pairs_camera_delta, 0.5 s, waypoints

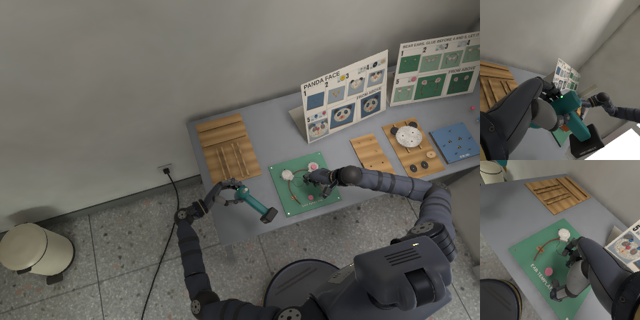R 302 125 1432, -7 64 77, -66 -60 44, 37, tips 15 11 112, 15 82 113, 6 44 74, -10 40 66, -21 39 60. L 1 125 1287, 99 11 7, -9 96 -25, 35, tips 15 -24 124, 20 -74 125, 4 -75 125, -13 -75 122, -28 -71 109. Base. Camera 1440, -1 -40 -92

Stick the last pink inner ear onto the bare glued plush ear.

R: position x=-2 y=+25 z=+19 rotation rx=+11.3 ry=-4.2 rz=-4.6 grip=+1 thumb thumb_x=+0 thumb_y=+0 thumb_z=+0 index index_x=+0 index_y=+0 index_z=+0 middle middle_x=+0 middle_y=+0 middle_z=+0 ring ring_x=+0 ring_y=+0 ring_z=+0 little little_x=+0 little_y=+0 little_z=+0 | L: position x=+0 y=+0 z=+0 rotation rx=-0.2 ry=+0.3 rz=-0.1 grip=-15 thumb thumb_x=+5 thumb_y=-41 thumb_z=-18 index index_x=+0 index_y=+25 index_z=-7 middle middle_x=+1 middle_y=+9 middle_z=-2 ring ring_x=+0 ring_y=+6 ring_z=-1 little little_x=+1 little_y=+2 little_z=+0 | base forward=+0 left=+0 turn_left=+0.0
